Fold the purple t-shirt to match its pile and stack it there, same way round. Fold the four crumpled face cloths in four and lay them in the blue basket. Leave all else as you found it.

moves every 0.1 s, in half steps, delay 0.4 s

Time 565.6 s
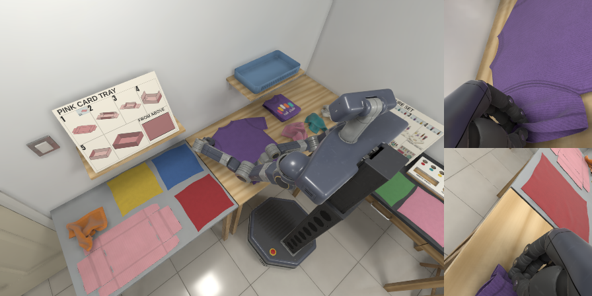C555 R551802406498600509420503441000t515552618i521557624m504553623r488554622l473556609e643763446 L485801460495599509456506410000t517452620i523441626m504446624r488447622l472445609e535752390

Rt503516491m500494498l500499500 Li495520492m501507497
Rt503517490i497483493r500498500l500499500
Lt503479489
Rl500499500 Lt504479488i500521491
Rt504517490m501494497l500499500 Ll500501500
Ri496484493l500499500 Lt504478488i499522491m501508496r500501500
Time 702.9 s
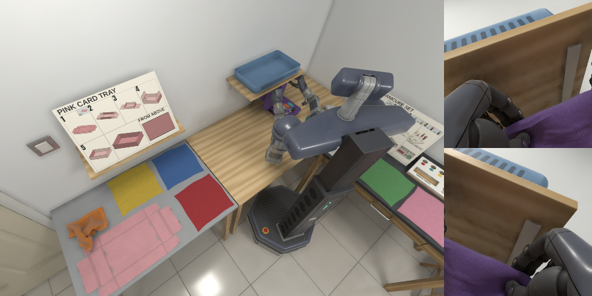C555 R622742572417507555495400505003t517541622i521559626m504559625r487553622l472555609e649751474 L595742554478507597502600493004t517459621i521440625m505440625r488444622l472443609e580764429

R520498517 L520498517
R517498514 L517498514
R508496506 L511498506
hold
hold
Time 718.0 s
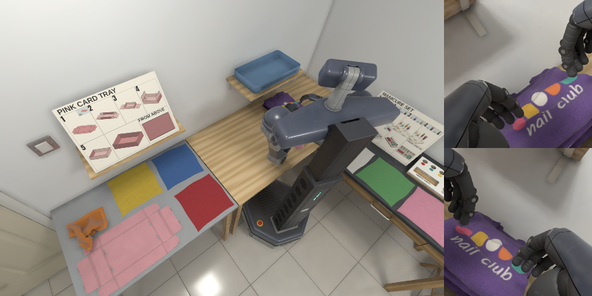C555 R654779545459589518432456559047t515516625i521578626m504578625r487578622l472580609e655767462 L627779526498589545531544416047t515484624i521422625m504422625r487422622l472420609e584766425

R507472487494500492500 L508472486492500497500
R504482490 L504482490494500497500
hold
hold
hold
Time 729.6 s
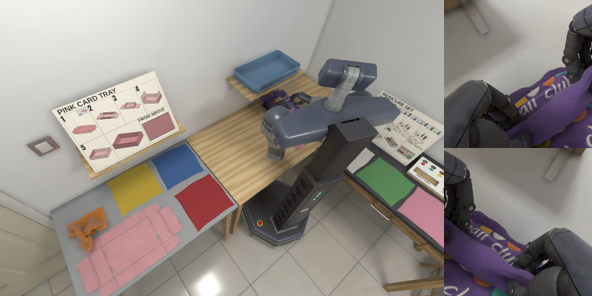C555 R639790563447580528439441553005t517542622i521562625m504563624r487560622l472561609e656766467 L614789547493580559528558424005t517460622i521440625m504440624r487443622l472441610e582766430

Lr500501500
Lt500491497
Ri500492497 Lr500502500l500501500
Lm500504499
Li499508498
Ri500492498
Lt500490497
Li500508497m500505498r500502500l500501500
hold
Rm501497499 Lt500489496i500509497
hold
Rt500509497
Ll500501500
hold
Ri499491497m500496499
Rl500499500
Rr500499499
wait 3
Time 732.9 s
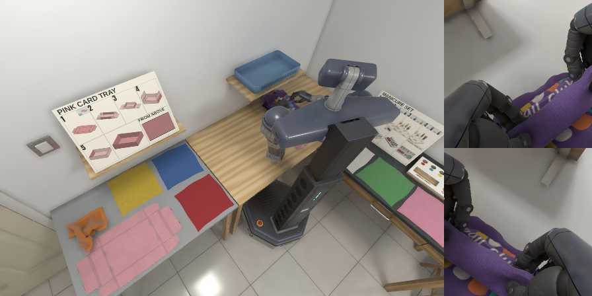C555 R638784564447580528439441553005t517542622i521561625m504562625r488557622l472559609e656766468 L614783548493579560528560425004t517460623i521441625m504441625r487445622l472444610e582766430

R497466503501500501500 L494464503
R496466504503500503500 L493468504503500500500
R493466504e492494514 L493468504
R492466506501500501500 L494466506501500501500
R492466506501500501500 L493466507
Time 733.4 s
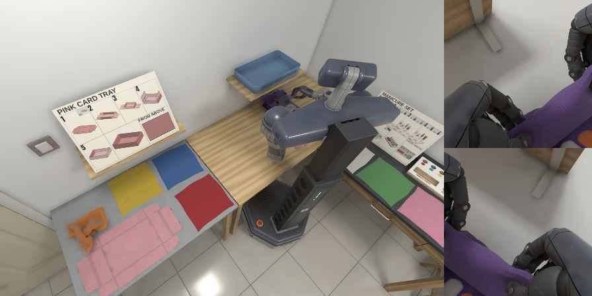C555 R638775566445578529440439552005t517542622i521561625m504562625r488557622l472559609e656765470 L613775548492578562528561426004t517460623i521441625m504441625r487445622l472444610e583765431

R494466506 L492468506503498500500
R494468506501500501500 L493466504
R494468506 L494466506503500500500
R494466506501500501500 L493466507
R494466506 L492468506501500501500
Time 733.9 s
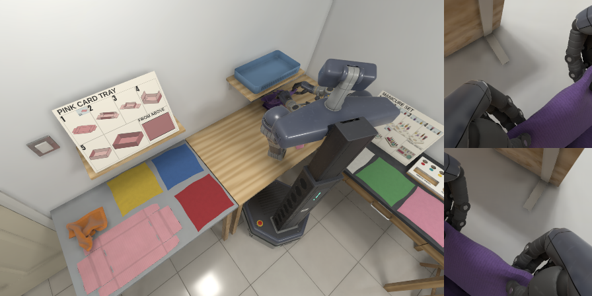C555 R636765568444577530441437551005t517542622i521561625m504562625r488557622l472559609e655763474 L611765551491577563528563427004t517460623i521441625m504441625r487445622l472444610e585764433

R494476503501500501500 L494476503501500501500
hold
R497496497
hold
hold
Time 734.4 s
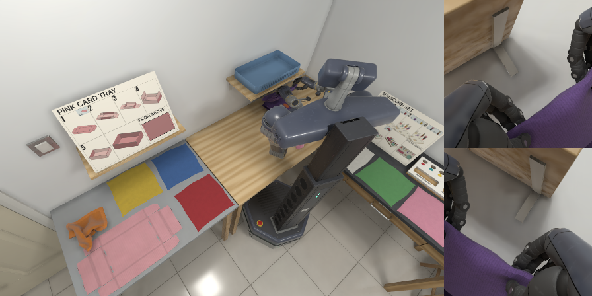C555 R635757570443576531442436551005t517542622i521561625m504562625r488557622l472559609e654762477 L610757553491576564527564428004t517460623i521441625m504441625r487445622l472444610e587763435

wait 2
R497492500507500507500 L496492499510500504500
R497486503516500516500 L493486501521500507500
R496486504516500518500 L494486503524500507500
R496484504516500518500 L494486503523500508500
R494484503517500520500 L494484503524500510500
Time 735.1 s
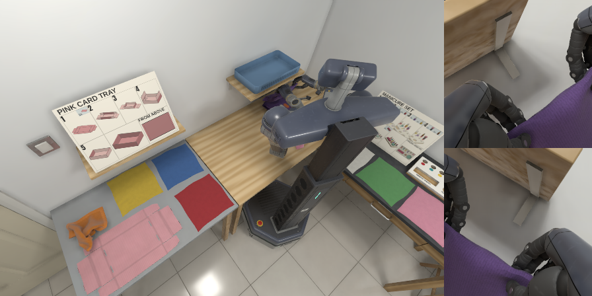C555 R635757570441574533444434549005t517542622i521561625m504562625r488557622l472559609e654762477 L609756553490574566526566430004t517460623i521441625m504441625r487445622l472444610e586763435

R494486503517500520500 L494486503524500510500
R494484506517500520500 L493484504525500508500
R494482506518500518500e487496504 L493482504525500508500
R494480506520502520500 L493480504525500508500
R493480504518500521500 L494480506527500510500
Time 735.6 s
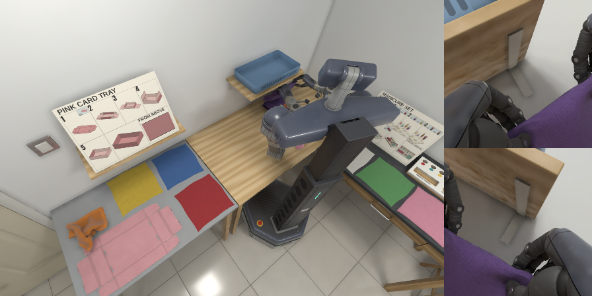C555 R633752573429556543457418538005t517542622i521561625m504562625r488557622l472559609e653762475 L608752555484557581520582447003t517459622i521441625m504441625r487445622l472444610e582765433

R494480506518500521500 L492482506527500510500
R493482507517500520500 L493482504524500510500
R494488503 L496488501514500506500
R497496497503500503500
hold
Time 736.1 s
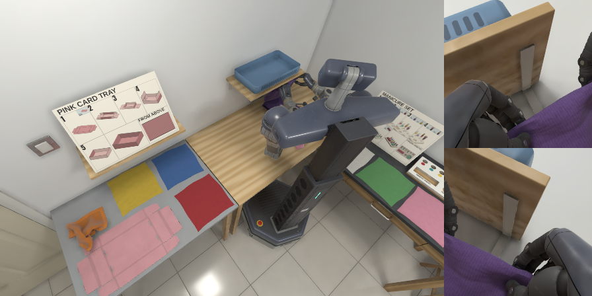C555 R632746575420531552476405521005t517542622i521561625m504562625r488557622l472559609e651761477 L606746558480532593511595470003t517459622i521440625m504441625r487445622l472444610e579765435

R500498497
hold
hold
hold
hold
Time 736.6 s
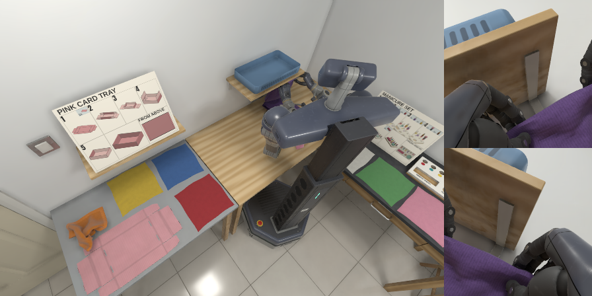C555 R631745576419527553479404518005t517542622i521561625m504562625r488557622l472559609e650761477 L606745558479528594510596474003t517459622i521440625m504441625r487445622l472444610e578765436

hold
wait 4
R489496508501500501500 L494498503503500500500
R480496523503500503500 L492496508504500501500
R477496528503500503500 L489496511
R479496527503500503500 L489496511504500501500r500501500
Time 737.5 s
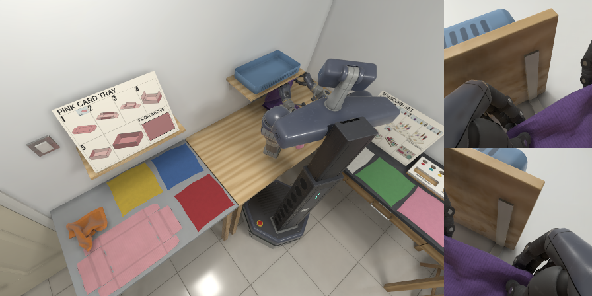C555 R631745576420528553479404518005t517542622i521561625m504562625r488557622l472559609e650761478 L606745558479528594510596474003t517459622i521440625m504441625r487445622l472444610e578765436

R477494525 L490496510
R477494525503500503500 L490496510504500501500
R479494527 L490496510
R480494525501500501500e493478530 L489496508503500500500m500505498
R486496514 L493496504
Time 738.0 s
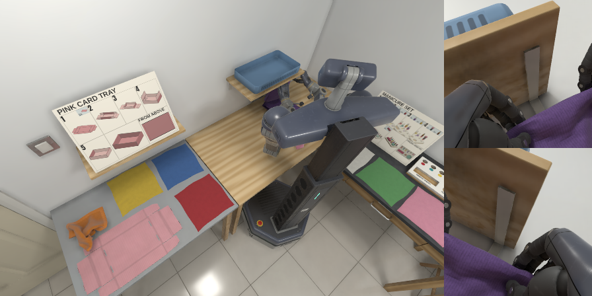C555 R625744584419524553482403516005t517542622i521561625m504562625r488557622l472559609e649757484 L603744562479524595509597477003t517459622i521440625m504441625r487446622l472444610e578765439

hold
R500498497
R503498494
R507502487499500496500 L503502492497500500500
R511506477496500493500 L506506489493500499500
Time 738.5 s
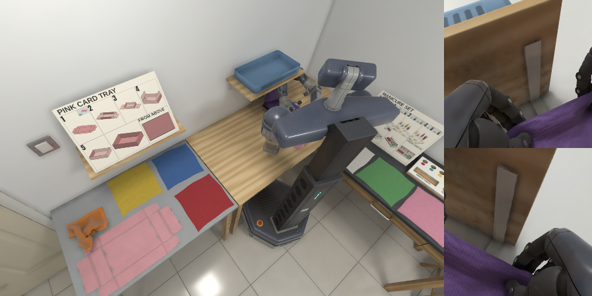C555 R622744589418523553483403515005t517542622i521561625m504562625r488557622l472559609e648754488 L602744564479523595508597479003t517459622i521440625m504442625r487446622l472444610e578764440

R516508473493500493500 L506506486490500496500
R517508472493500493500 L506504486490500496500
R516508473494500492500 L508506486490500496500
R514510475494500492500 L506508486490500496500
R516510473489500489500 L507508484486500494500
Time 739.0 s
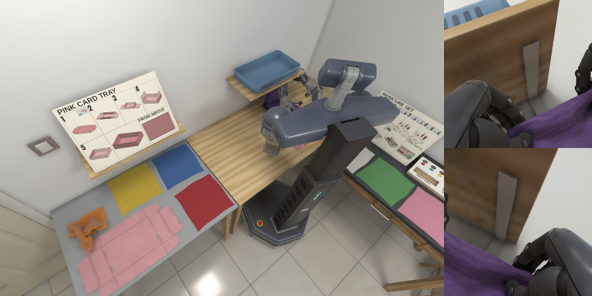C555 R625745585419528552479404519005t517542622i521561625m504562625r488557622l472559609e649756485 L603745563479527594510596474003t517459622i521440625m504442625r487446622l472444610e578764439

R516510473486500486500 L508510483480500492500
R516510473486500483500 L510510482479500493500
R516512473486500483500 L510512482479500493500
R514512475486500483500t500509496 L510512482479500490500
R513512476486498483500 L510512482480500492500t500489496
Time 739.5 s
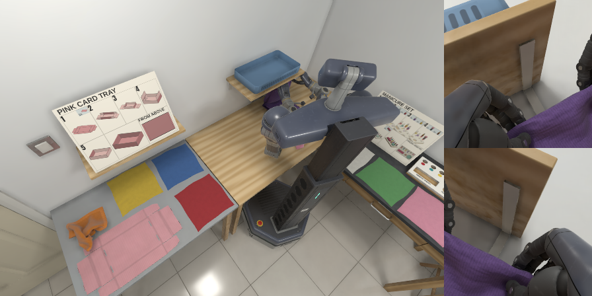C555 R630750578424542549468410528005t517542622i521561625m504562625r488557622l472559609e651760479 L606749558482543589515590460003t517459622i521441625m504442625r487446622l472444610e580765435

R510512479487500484500 L508512483482500493500
R508514483489500486500 L507514487483500494500
R507514484489500486500 L507514487484500493500
R508512486489500486500e499498501 L506514486484500493500
R507512484489500489500 L506514486483500494500
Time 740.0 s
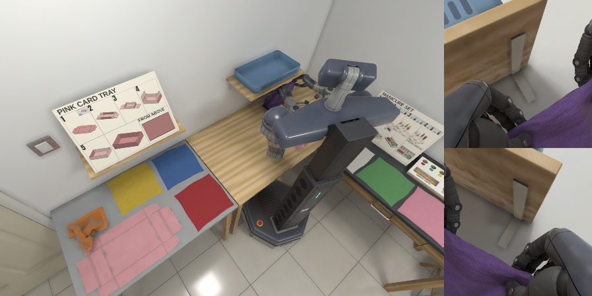C555 R634754572431558543456419539005t517542622i521561625m504561625r488557622l472559609e654763475 L609753554485558580521581445003t517460623i521441625m504442625r487446622l472444610e583765432

R506512486490500490500 L506514489484500496500
R504508490494500492500 L504508493492500497500
L500502494
hold
hold
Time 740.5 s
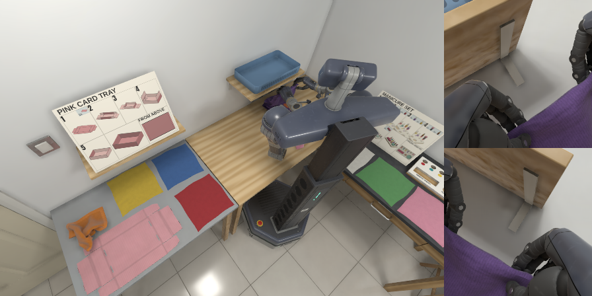C555 R636758569438570536447429547005t517541622i520561625m504561625r488557622l472559609e654763474 L611758551489570570525570433003t517460623i521441625m504442625r487446622l472444610e585764432

hold
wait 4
R503508489499500499500 L506508489499500499500
R508518480497500497500 L511518480497500497500
R514522477497500497500 L514522477496500499500
R514520477497498497500 L513522479496500499500
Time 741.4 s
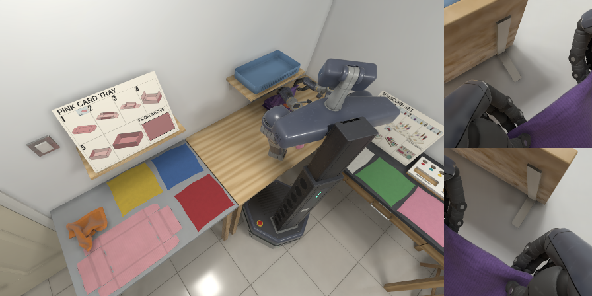C555 R637759568439571535446431548005t517541622i520561625m504561625r488557622l472559609e655763474 L611759550489571569525569433003t517460623i521441625m504442625r487446622l472444610e585764432

R513522476497498497500 L513522479496500499500
R513522479496500496500 L511522477496500499500
R513522479 L511522477496500499500
R511522477499500496500 L513522479496500499500
R511522480499500496500 L511524480496500499500
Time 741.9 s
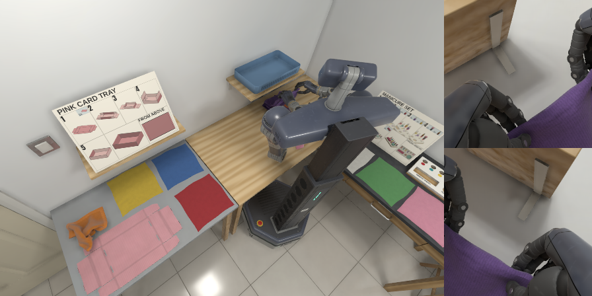C555 R640765563441574533444433549005t517541622i520561625m504561625r488557622l472559609e656765470 L615764545490574567526567430003t517460623i521441625m504442625r487446622l472444610e584765429

R510524482497500497500 L510524482
R508526483 L510526484499500499500
R508526483499500499500 L510526484499500499500
R508524486 L508524483499500499500
R508524486499500499500 L507524484496500499500
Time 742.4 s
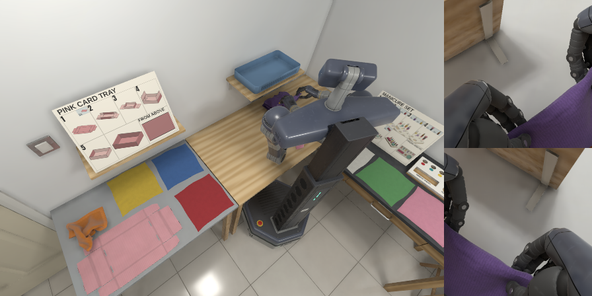C555 R643771558443576531442436551005t517541622i520561625m504561625r488557622l472559609e657767465 L618771540491576564527564428003t517460623i521441625m504442625r487446622l472444610e583766427

R508524483497500497500 L508526486
R508524483 L508526486
R507524487500500497500 L506524486499500499500
R504524490 L504522487
R503524492499500499500 L504522490
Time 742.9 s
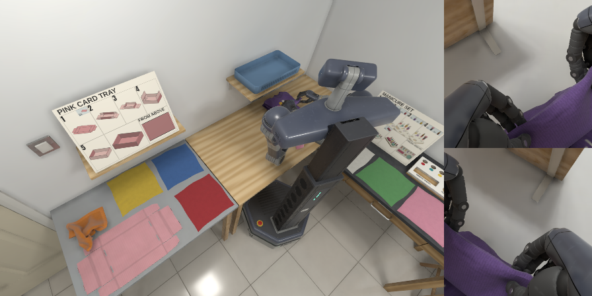C555 R646779554445578530441438552005t517541622i520560625m504561625r488557622l472559609e658768461 L621779537492578562528562426003t517460623i521441625m504442625r487446622l472444610e581767425

R504524490 L503524492497500500500
R504522490499500499500 L503524492
R504520490 L504522490
R501512493 L503512494
L500504497
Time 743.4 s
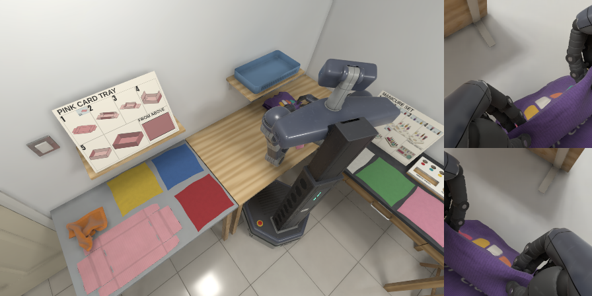C555 R648786552445579529441439553005t517541622i520560625m504561625r488557622l472559609e659768458 L623786534492579561528561426003t517460623i521441625m504442625r487446622l472444610e580767424

hold
hold
hold
hold
hold
R499500499
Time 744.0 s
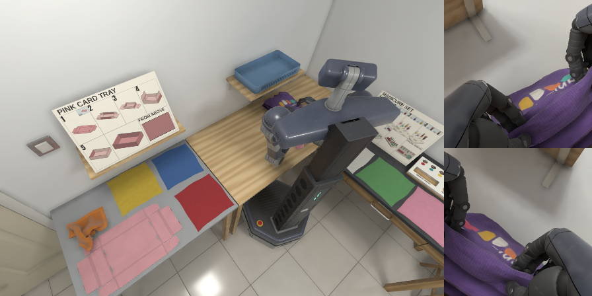C555 R649789550446579529440440553005t517541622i520560625m504561625r488557622l472559609e659768458 L623789533492579561528560425003t517460623i521441625m504442625r487446622l472444610e580767424

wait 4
R500496497500500497500 L500498497499500499500
Rt500510497 L500496497
R499496496497500497500 L500496497499500499500t499492497i500506498m500503499r500499500l500499500
R499496496t500509497i500492498 L501496496496500499500t499501500i500501499m500499500r500495500l500494500
R500496497499500499500t500505498i500494498m500498499r500501500l500501500 L501496496t498507501i500497500m500496500r500492500
R501496496499500499500t499495500i500500499m500501500r500505500l500505500 L500494497499500499500t498509501i500496500m500495500r500492500l500494500
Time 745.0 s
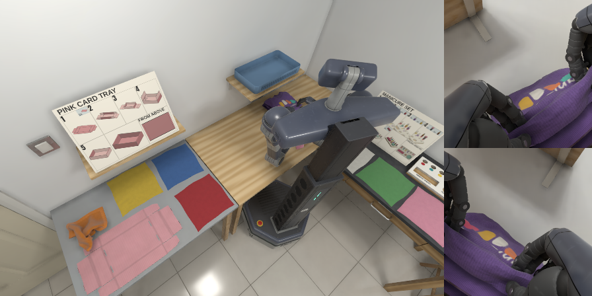C555 R649789550447580529440440553005t517541622i520560625m504561625r488557622l472559609e659768457 L623789533492580560528560425003t517460623i521441625m504442625r487446622l472444610e580767424

R501494496497500497500t498489501i500503500m500503500r500507500l500508500 L500494497499500499500t498510501i500494500m500494500r500493500l500493500
Rt498489502i500505501m500503501r500507500 L501496496499500499500l500494500
R500496497500500497500t499488502i500507501m500505501r500506500l500506500 L501496496497500500500i500496500m500496500r500496500l500494500
R499496496499500496500t500493501r500505500l500505500 L500496497496500499500t500503500i500496500m500496500r500495500l501495500
R499494496t500495500i500504500m500505500r500504500l500505500 L500494497t500503500m500496500l501495500
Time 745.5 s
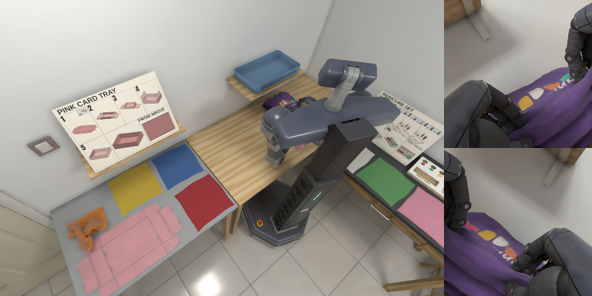C555 R649788550448581527439443555011t516536623i521561625m504562625r488561622l472563609e659768457 L624788532493581558529557423017t515469624i521437625m504437625r487437622l472437610e581767424

R499494496499500499500t500498500m500503500l500503500 L499494496499500499500t500504500i500496500m500496500r500496500
R500496497499500499500t500497500i500504500m500504500r500504500l500504500 L499496496499500499500t500504500i500496500m500496500r500496500l500496500
R500496497499498499500 L499498496497500500500t501504500i500496500m500496500r500496500l500496500
R500494497497500497500t500495500i500505500m500505500r500505500l500505500 L500496497496500499500t501504500i500496500m500496500r500496500l500496500
R501494496497500497500t500497500i500502500m500503500r500503500l500503500 L501494496t500504500i500496500m500497500r500496500l500496500
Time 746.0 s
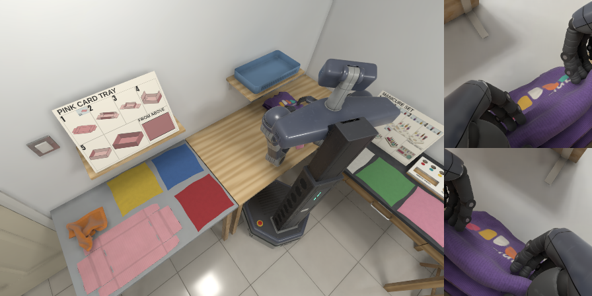C555 R649787549450583526437445555029t515525625i521569626m504569625r488569622l472571609e659768457 L624787532494583556529555422029t514475624i521431625m504431625r487431622l473429610e581767424

R501490493497500497500t500496500i500503500m500504500r500504500l500504500 L501490493497500497500m500498500
R504486490499500496500i500502500 L504486490496500499500t500503500i500497500m500497500r500497500l500497500
R504484487497500494500t500497500i500503500m500503500r500503500l500503500 L504484490494500497500
R504484487496500496500t500497500i500503500r500502500 L506484489494500497500t500503500i500498500m500497500r500498500l500497500
R504484490496500496500m500502500r500502500l500502500 L506484489496500499500
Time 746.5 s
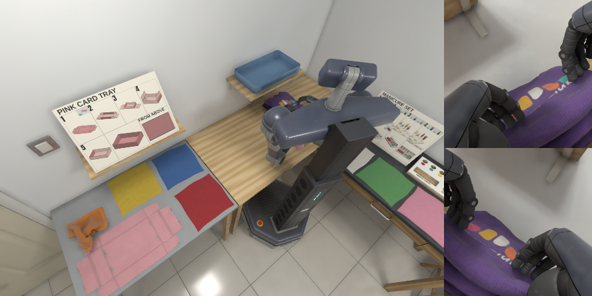C555 R650786549452584524436447556038t515520625i521573626m504574626r488574622l472576609e659768458 L625786531495584554530553420039t515480624i521426625m504426625r487425622l473423610e582767424

R504482490496500496500 L504482490493500499500
R500468494494500494500 L501470496492500497500e520494503
R497456500494500492500 L499456501490500496500
R496452501493500490500 L496450501490500496500
R496450501492500492500e491490540 L494450503490500496500
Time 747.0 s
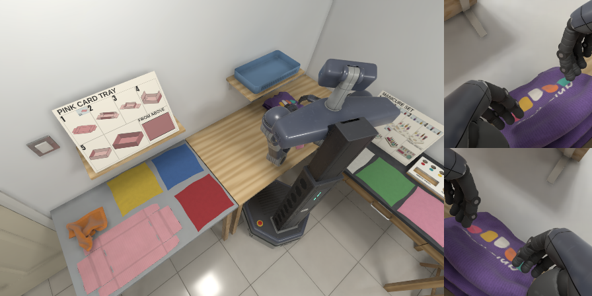C555 R652783546455587521434452558046t514517625i521577626m504577626r487578622l472580609e659768458 L626783529496587549531548418046t515484624i521423625m504422625r487422622l473420610e583766425

R494450503492500492500 L496452504490500496500
R494450503492500492500 L496452504490500496500
R497450503493500490500 L496450501490500496500
R496454501494500492500 L496454501490500496500
R496472499 L497470500
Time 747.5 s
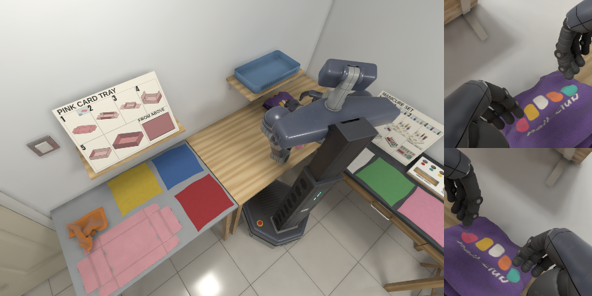C555 R651770547463592514431462561046t514516625i521577626m504578626r487578622l472580609e658766466 L626770529500592540532538413046t515484624i521423625m504422625r487422622l473419610e590764428

R497490497 L499490499497500500500
hold
hold
B499500501
B492499510
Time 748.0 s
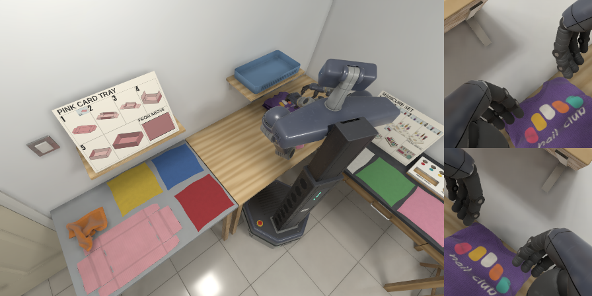C555 R651761547468594510429469563046t514516625i521577626m504578626r487578622l472580609e658764473 L626761530503594534533531411046t515484624i521423625m504422625r487422622l473419610e595760432

B479497527
B465495544
R501492487500500500500 B456494555
R501494490 B453494559
B456494556
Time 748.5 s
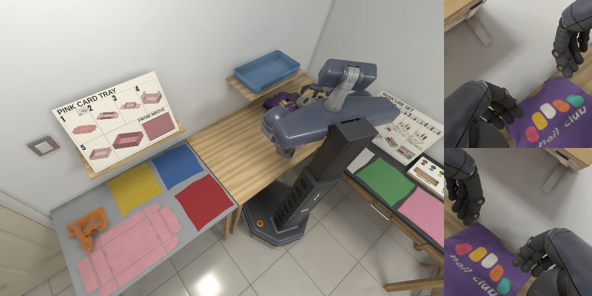C555 R647762546468594508426469560046t514516625i521577626m504578626r487578622l472580609e657764471 L623762528501595533537530412046t515484624i521423625m504422625r487422622l473419610e596760427

B464495546
B477497530
hold
hold
hold
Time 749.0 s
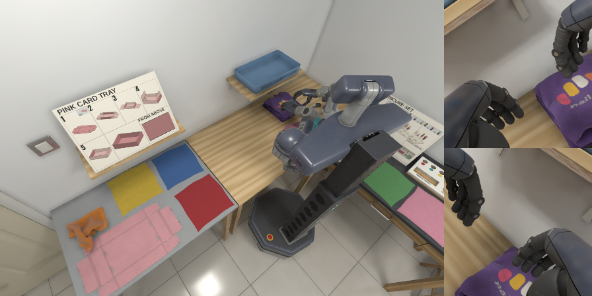C555 R631761526466594502416469544046t514516625i521577626m504578626r487578622l472580609e655764457 L610760503494594533553531421046t515484624i521423625m504422625r487422622l473419610e604760401

hold
hold
hold
hold
hold
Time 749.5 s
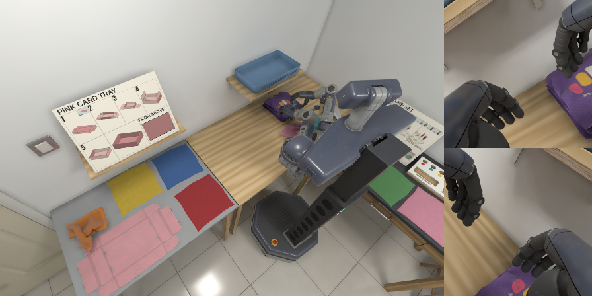C555 R628762526467594501415470543046t514516625i521577626m504578626r487578622l472580609e654764456 L608761503494594532555530422046t515484624i521423625m504422625r487422622l473419610e605760399

hold
hold
R510498499510510504500 L496502484511510503500i500499500r500499500
R520498503517522508500 L492508475520520506500t500501500
R523496503520526511500 L489510469524522507500
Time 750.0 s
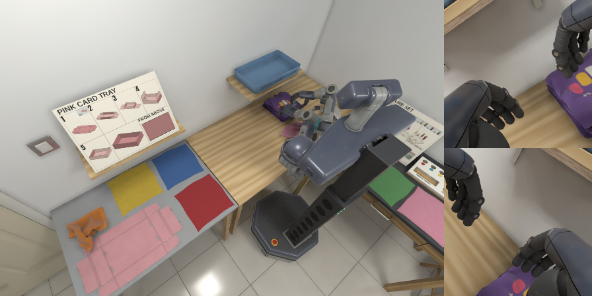C555 R629761525466594501415469543046t514516625i521577626m504578626r487578622l472580609e654764456 L609761502494594533555530422046t515484624i521423625m504422625r487422622l473419610e605760399

R523498503521526510500t501499500i500501500m500501500r500501500l500501500 L490508470524522507500m500499500
R523500506521526510500 L492510472524524507500
R523500506521526510500 L490510473523524506500
R523498506521524510500t500499500 L489510472523522506500
R521498504523524511500i500501500 L489508472524522507500t500501500i500499500r500499500l500499500
